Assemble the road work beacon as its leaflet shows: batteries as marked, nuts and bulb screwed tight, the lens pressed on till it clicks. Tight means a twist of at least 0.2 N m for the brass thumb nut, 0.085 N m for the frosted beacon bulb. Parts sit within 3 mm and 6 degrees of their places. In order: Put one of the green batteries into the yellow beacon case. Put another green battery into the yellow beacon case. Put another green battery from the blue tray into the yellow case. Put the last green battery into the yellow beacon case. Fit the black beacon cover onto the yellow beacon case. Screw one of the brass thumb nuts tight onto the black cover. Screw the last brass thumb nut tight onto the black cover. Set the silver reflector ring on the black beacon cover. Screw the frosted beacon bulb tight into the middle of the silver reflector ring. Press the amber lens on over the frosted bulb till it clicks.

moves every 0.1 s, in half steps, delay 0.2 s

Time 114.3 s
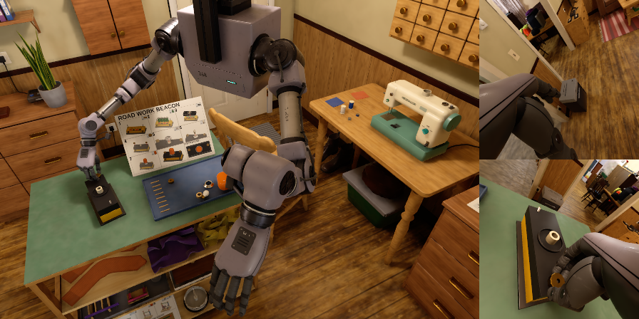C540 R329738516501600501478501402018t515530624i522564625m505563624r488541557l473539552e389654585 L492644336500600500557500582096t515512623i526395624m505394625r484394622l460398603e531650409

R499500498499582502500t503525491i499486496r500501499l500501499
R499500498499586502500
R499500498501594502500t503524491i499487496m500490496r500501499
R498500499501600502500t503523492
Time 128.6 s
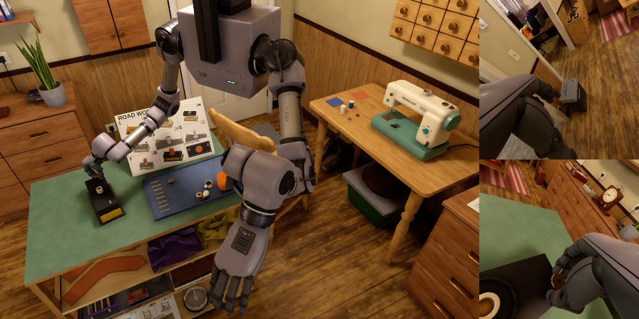C540 R329738515500600500407500538023t515527624i522565626m505565625r489540566l473538559e412678562 L492644336500600500557500582096t515512623i526395624m505394625r484394622l460398603e531650409

R500502500500506500500t500507498i500496498m500496498
R502502499500520500500t502522493i499489496m500490495r500500497l500500498
R502500499500538500500t504534486i499484493m500484492
R500500500500550500500t503526490i499487495m500488495r500500497l500500497
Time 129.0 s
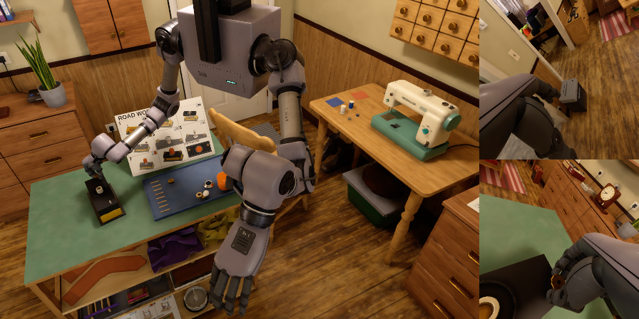C540 R329738515500600500410500544019t515528624i522563625m505563625r489540565l473538559e412678560 L492644336500600500557500582096t515512623i526395624m505394625r484394622l460398603e531650409

R501500502500552500500t505527490i499486495m500487494r500500497
R501500502502534499500t508530487i499485494m500485493l500500498
Rt510534485i499483494m500482492r500500497l500500498
R503500503t512535484i499483493m500481491r500500497l500500498
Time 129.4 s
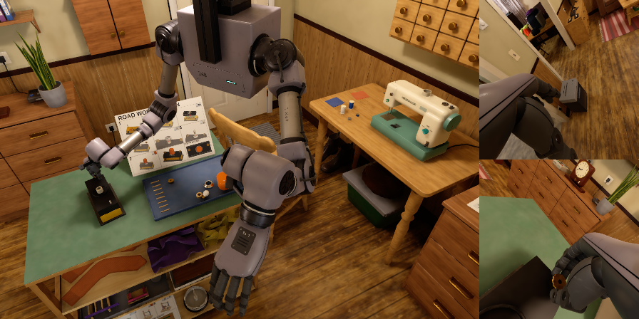C540 R329738515499600500428500570018t510530623i522561625m505564625r489540561l473538556e409679551 L492644336500600500557500582096t515512623i526395624m505394625r484394622l460398603e531650409

R503500503499502498500l500501498
Rr500501497l500501498
hold
Rt510527490i499487495m500485494r500501499l500500499
